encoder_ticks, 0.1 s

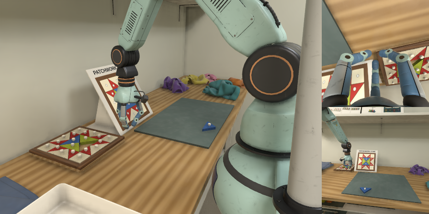R joints 12 33 110 2 32 -59, 453 -94 83, 0 0 -100, 70 72 0, 22, tips 0 -19 146, 16 9 146, -16 9 146. Torso joints 308. Base. Camera -2 550 419, 42 -85 -33, -90 -45 1
2179,2422,3298,2073,2415,1373,22,0,-19,146,16,9,146,-16,9,146,308,0,0,2048

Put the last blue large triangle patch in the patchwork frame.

2246,2396,3358,2086,2384,1486,22,0,-19,146,16,9,146,-17,9,146,308,0,0,2048
